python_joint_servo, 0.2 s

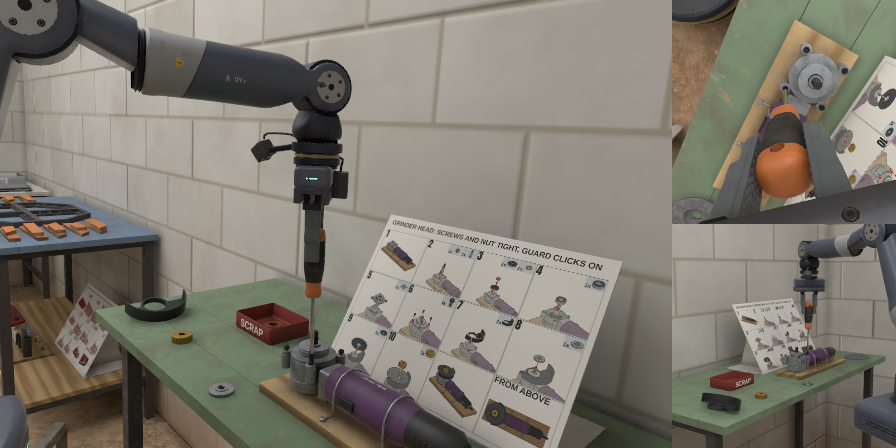R joints -7 30 63 0 86 29, 551 60 248, 1 0 -100, 37 93 0, 31. Torso joints 453. Camera 348 -617 411, 32 93 -17, 95 -32 6
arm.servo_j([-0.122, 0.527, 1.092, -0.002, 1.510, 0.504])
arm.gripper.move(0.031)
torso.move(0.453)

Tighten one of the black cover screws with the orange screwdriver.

arm.servo_j([-0.129, 0.531, 1.090, -0.008, 1.511, 1.035])
arm.gripper.move(0.000)
